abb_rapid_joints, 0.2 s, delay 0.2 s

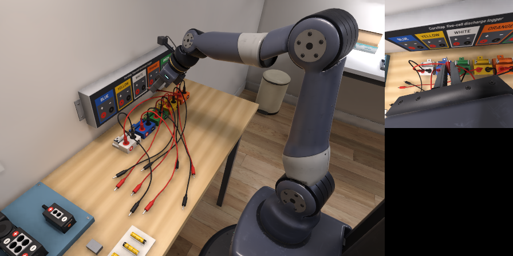R joints 16 21 84 26 44 136, 599 -81 174, 60 15 -79, 25 -97 1, 10. Torso joints 361. Base. Camera 146 486 625, 35 -67 -66, -86 -51 7
MoveAbsJ [15.8,21.4,83.7,26.0,43.9,135.9], vmax, fine, tool0;
g_MoveTo 10.4;
Set_torso [361.2];
Set_base [0.0,0.0,0.0];

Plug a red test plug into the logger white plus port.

MoveAbsJ [12.9,27.9,83.3,16.5,32.5,153.9], vmax, fine, tool0;
g_MoveTo 0.3;
